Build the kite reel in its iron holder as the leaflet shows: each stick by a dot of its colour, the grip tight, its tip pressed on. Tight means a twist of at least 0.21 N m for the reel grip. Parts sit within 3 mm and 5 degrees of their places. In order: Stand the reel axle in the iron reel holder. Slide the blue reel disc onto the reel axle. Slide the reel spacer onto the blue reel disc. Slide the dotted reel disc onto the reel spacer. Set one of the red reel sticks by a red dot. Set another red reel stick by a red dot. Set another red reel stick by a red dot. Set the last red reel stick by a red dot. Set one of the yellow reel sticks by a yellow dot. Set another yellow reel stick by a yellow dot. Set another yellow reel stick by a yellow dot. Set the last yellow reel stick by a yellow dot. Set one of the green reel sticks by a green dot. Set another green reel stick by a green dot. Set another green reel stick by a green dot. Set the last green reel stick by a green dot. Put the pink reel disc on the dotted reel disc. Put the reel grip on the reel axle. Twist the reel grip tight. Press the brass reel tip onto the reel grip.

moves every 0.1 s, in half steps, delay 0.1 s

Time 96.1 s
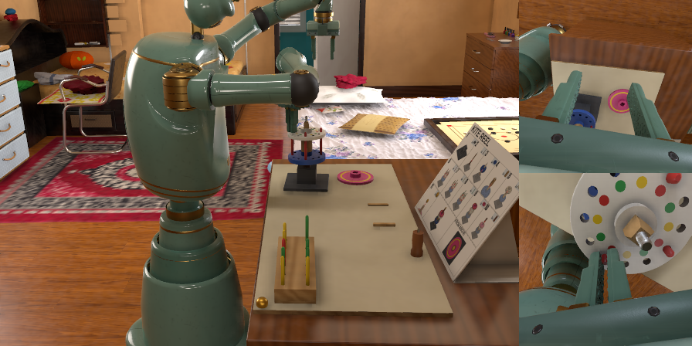C521 R520636699501600500566500425007e522585626 L552594775500600499598500482052e497561816

R500500500500500500515
R500500500500500500509
hold
hold
R498496500
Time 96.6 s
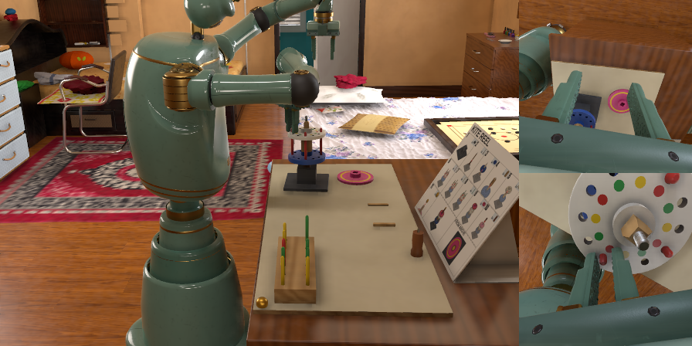C521 R520636699500600500566500425016e522585626 L552594775500600499598500482052e497561816

R500474500
R500452496
R504440476
R510444452
R517472424e483492428
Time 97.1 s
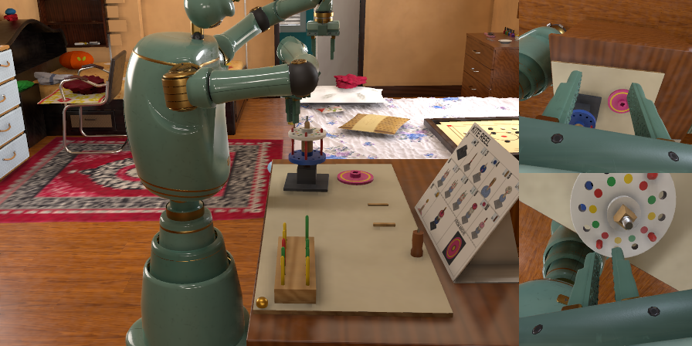C521 R521626696501600501566500425016e521578624 L552594775500600499598500482052e497561816

R523502402e477520408
R523516392e469530402
R523520392
R523520394
R521518394
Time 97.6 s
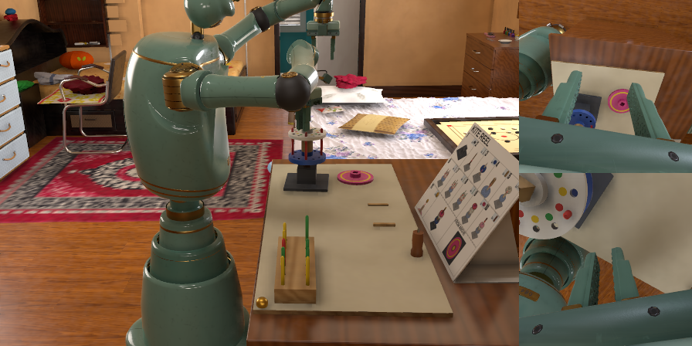C521 R527627669501600501566500425016e514581600 L552594775500600499598500482052e497561816

R519518392
R515520390e439530427
R509518390e433530431
R503518390
R499518390
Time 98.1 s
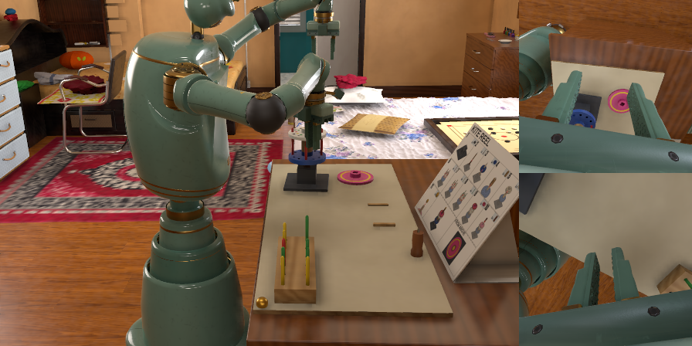C521 R531632640500600501566501425016e498589579 L552594775500600499598500482052e497561816

R493520390498500500503
R487520392
R483518392498502500503
R477516394
R471518394
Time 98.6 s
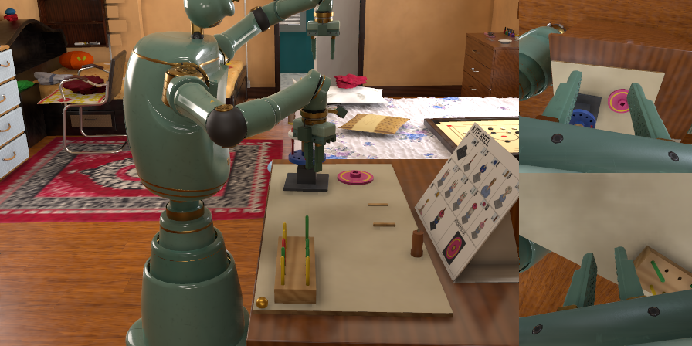C521 R529637610500600501566500425021e476591564 L552594775500600499598500482052e497561816

R465518396
R463518396498500502504
R461516398
R459516398500500500500
R459516398
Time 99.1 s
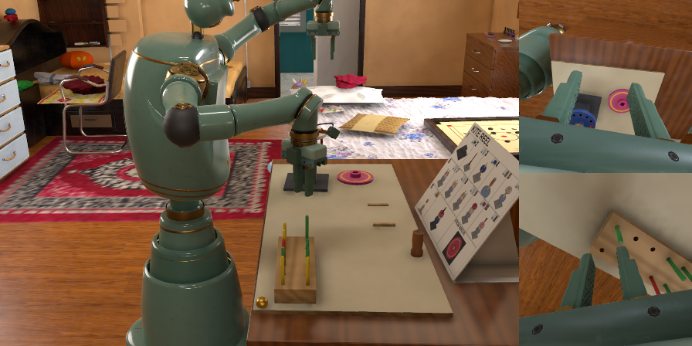C521 R519642582500600501566501425025e453588558 L552594775500600499598500482052e497561816

R459516400
R459516398
R461516404
R469516422
R475516440
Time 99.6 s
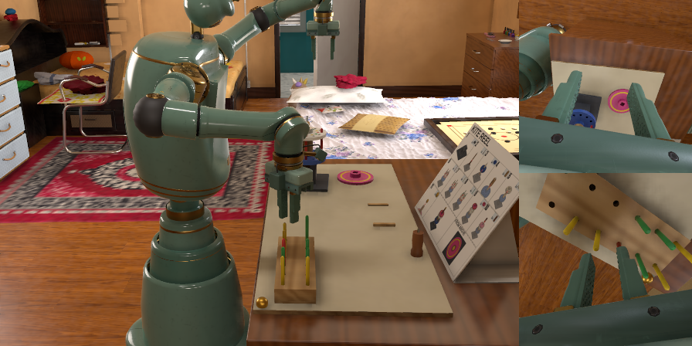C521 R509647556500600501566501425025e438583557 L552593775500600499598500482052e497561816

R488516466
R496514488
R498510500
R498506500
hold
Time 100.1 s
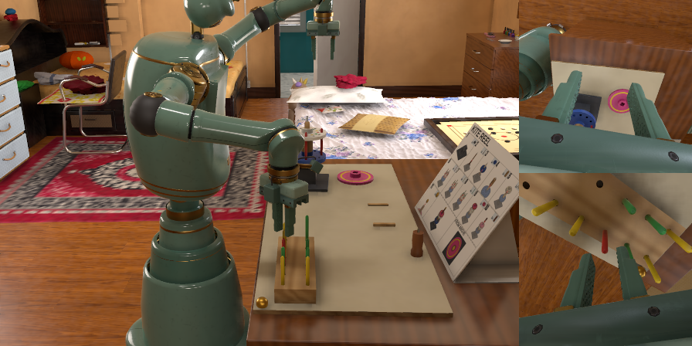C521 R507651550500600501566500425025e436582558 L552594775500600499598500482052e497561816

hold
hold
R500514502
R500528504498500500500
R500530502
R500522500
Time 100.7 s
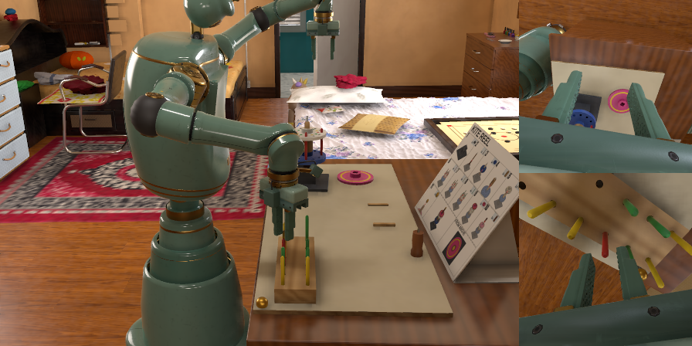C521 R507654550500600500566500425025e437582558 L552594775500600500598500482052e497561816

R500512500
hold
hold
R498500500500500500474
hold
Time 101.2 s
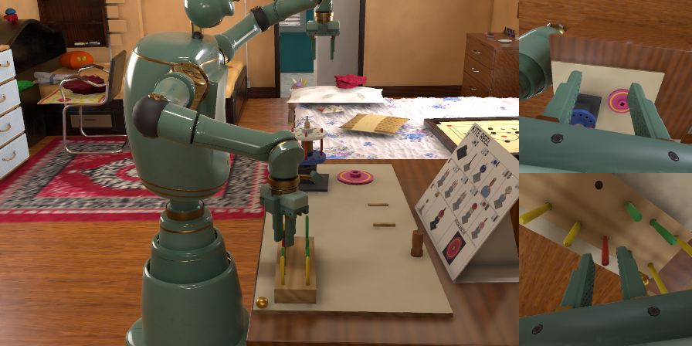C521 R507657550500600500566500425025e437583558 L552594775500600500598500482052e497561816

hold
hold
R500494500
R500476500
R500452502
R500430502
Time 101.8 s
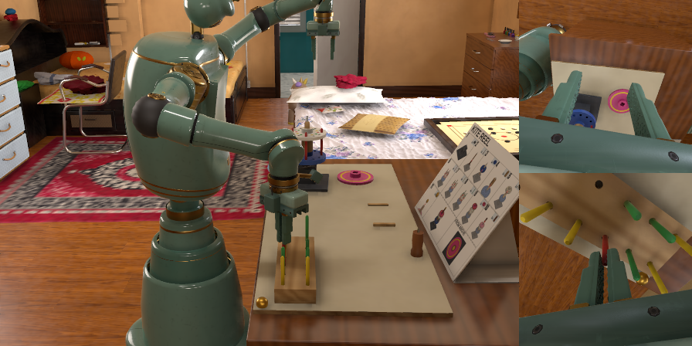C521 R507655550500600500566500425007e437582558 L552594775500600500598500482052e497561816

R500418504
R504410514
R512412532
R523432562
R533456586
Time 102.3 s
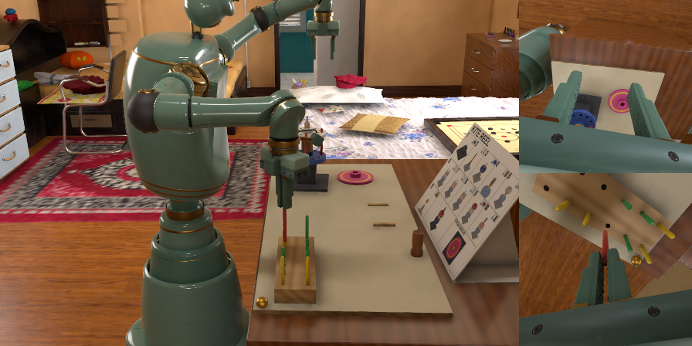C521 R508633553500600500566499425007e435580558 L552593775500600500598500482052e497561816

R539472598
R539478600
R537478600
R537476600e578520505
R535476602
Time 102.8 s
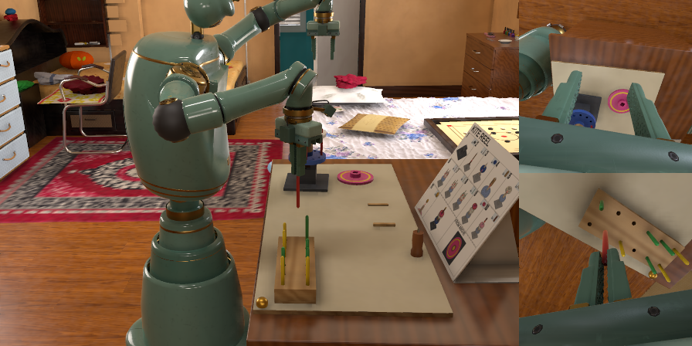C521 R518625578500600499566499425006e450586557 L552594775500600500598500482052e497561816

R535476602
R531478602
R529476602
R525476602e578478531
R523476604e576466537
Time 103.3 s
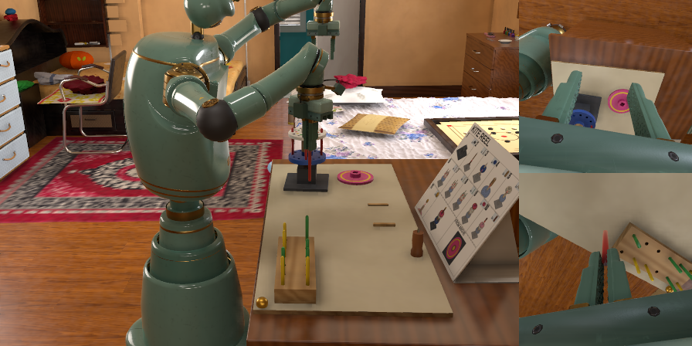C521 R527618606500600499566499425006e474587563 L552594775500600500598500482052e497561816

R521476606e574460543
R517476606
R515474606
R513476606
R509476606
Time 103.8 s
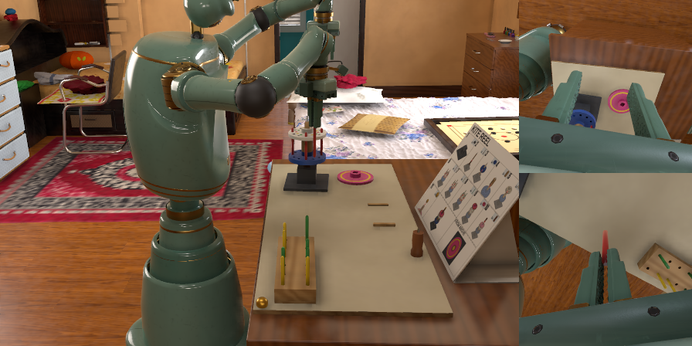C521 R532612634499600499566499425006e494577576 L552594775500600500598500482052e497561816

R505476606
R503476606e555474578
R501476608e551478584
R501476606e543478584
R501476608
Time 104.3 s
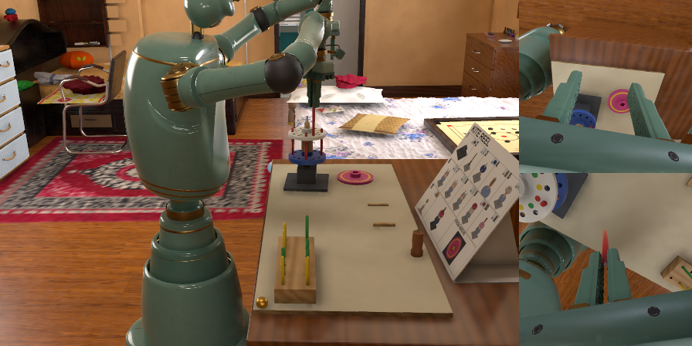C521 R533605663499600498566499425007e510568597 L552594775500600500598500482052e497561816

R499478608
R499476608
R499476606e517484594
R501482604
R501510596
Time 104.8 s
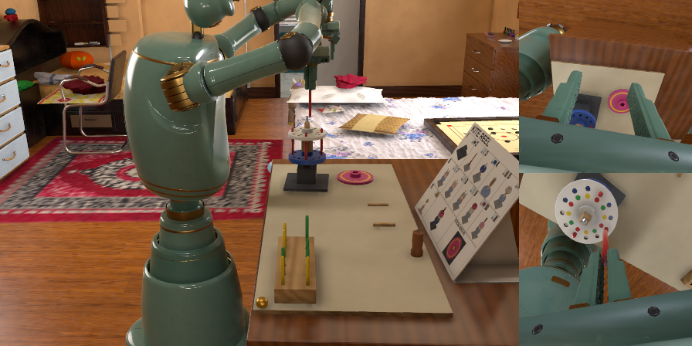C521 R533599691499600498566499425006e517560623 L552594775500600500598500482052e497561816

R501538580
R500552550
R500552520
R500538504
R500522500
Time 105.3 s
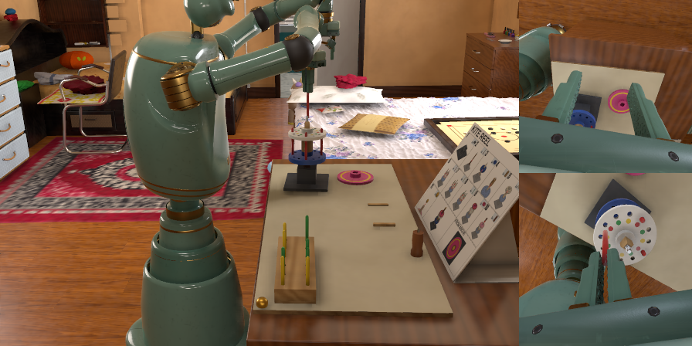C521 R533608709499600499566499425006e520565639 L552594775500600499598500482052e497561816

R500512500
R500506500
hold
hold
hold
hold
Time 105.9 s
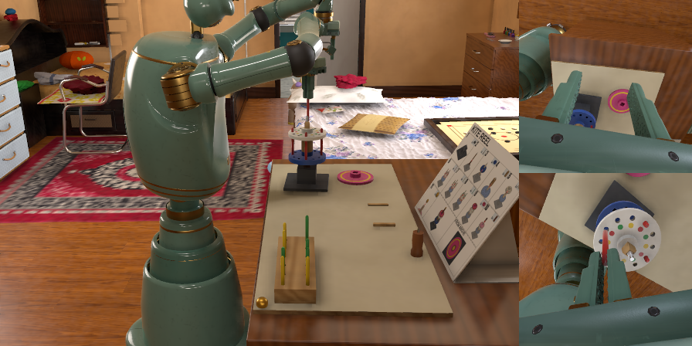C521 R533612709500600499566500425006e520568639 L552594775500600499598500482052e497561816

R500508498e504516500
R500516496e504518494
R500518498e504518498
R500516500e502514496
R498518500
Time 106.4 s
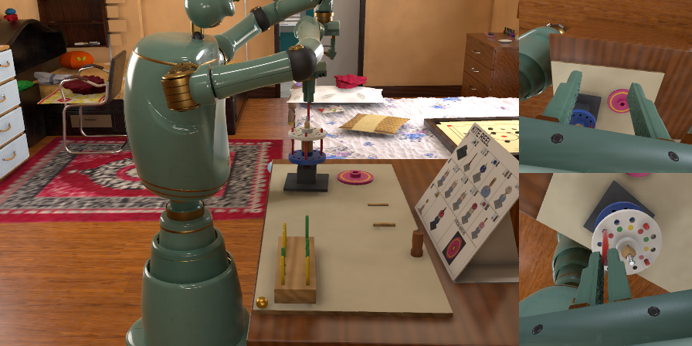C521 R533615709499600500566500425006e521571638 L552594775500600499598500482052e497561816

R498524498
R500542498
R498556500
R498560500
R498558500
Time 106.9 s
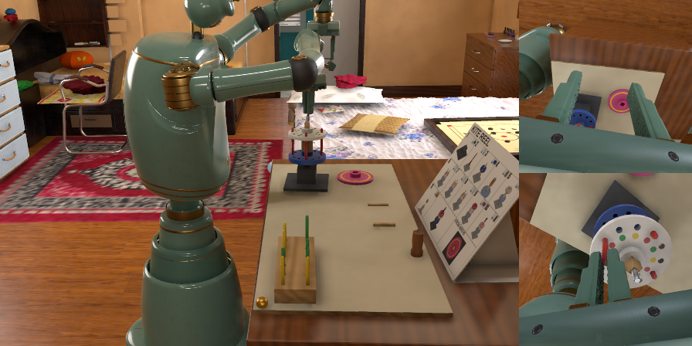C521 R533626709499600499566500425007e522578638 L552594775500600499598500482052e497561816

R498542500
R498526500e500528500
R498520500
R498516500
R500510500
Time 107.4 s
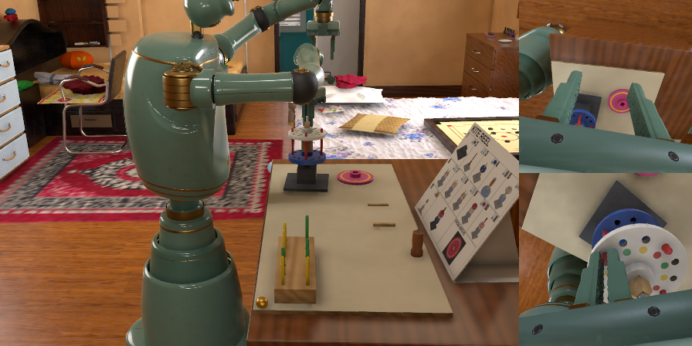C521 R533635709499600500566500425007e522586637 L552594775500600499598500482052e497561816

hold
hold
R498502498500500500514
R498502498500500500509
hold
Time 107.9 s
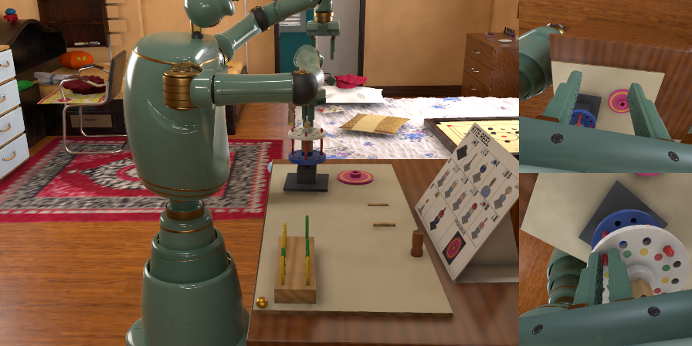C521 R533636709499600500566500425018e522587637 L552594775500600499598500482052e497561816

R500500500
R500496500
R498476500
R498450500
R500422496
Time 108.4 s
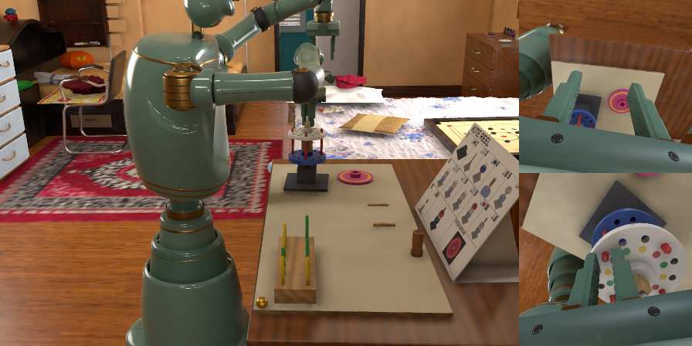C521 R533633709499600500566500425016e522586637 L552594775500600499598500482052e497561816

R500410486
R500434454e496460460
R499470418
R499502398
R499518392
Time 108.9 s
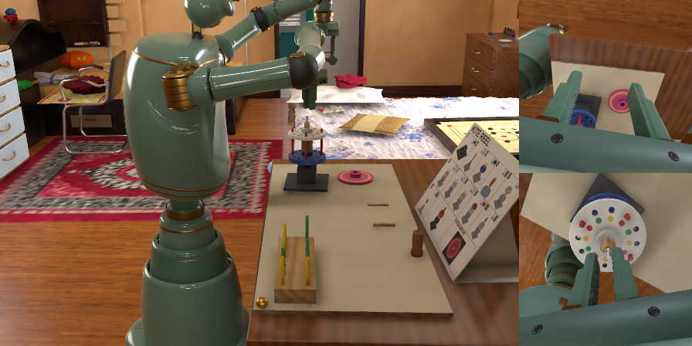C521 R533618696500600500566500425016e521574628 L552594775500600499598500482052e497561816

R497524392
R497524394e471532402
R497526392
R499528392
R499526394
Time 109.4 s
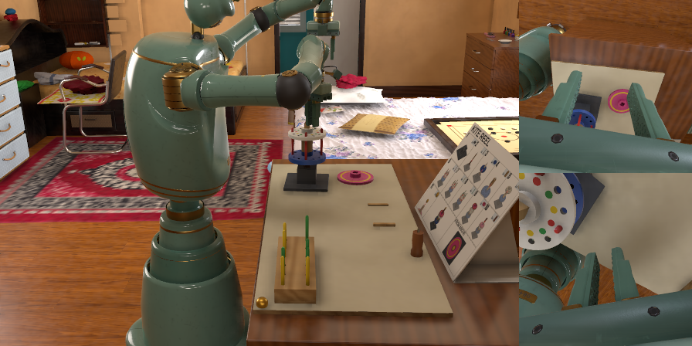C521 R533624668500600500566500425016e514581601 L552594775500600499598500482052e497561816

R497526394
R497526392e439534425
R497526392
R493526394500500500500
R487526394
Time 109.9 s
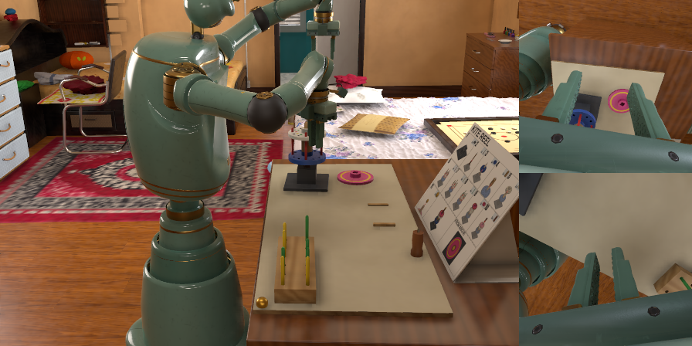C521 R533631639500600501566501425016e499588579 L552594775500600499598500482052e497561816

R481526394
R479524398498500500504
R473524398
R467524400498500500503
R461524402
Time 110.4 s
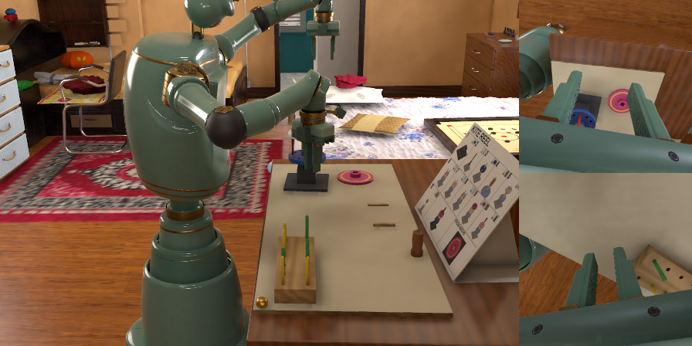C521 R528638611500600501566500425023e476592564 L552594775500600499598500482052e497561816

R457524402500500500503
R453524404
R451522406
R451520408
R453522410
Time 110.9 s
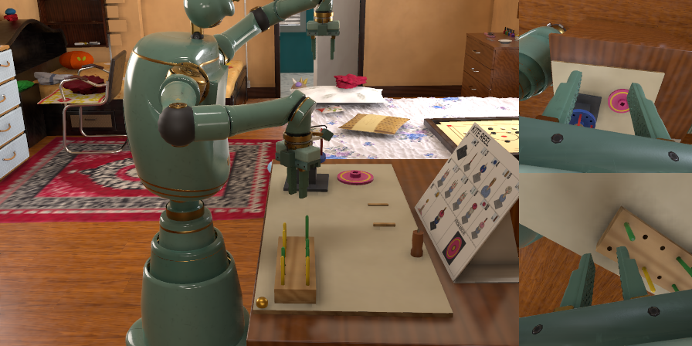C521 R516644585500600501566500425026e451588557 L552594775500600499598500482052e497561816

R463522428
R474518450
R484516472498500500500
R494514490
R498510498
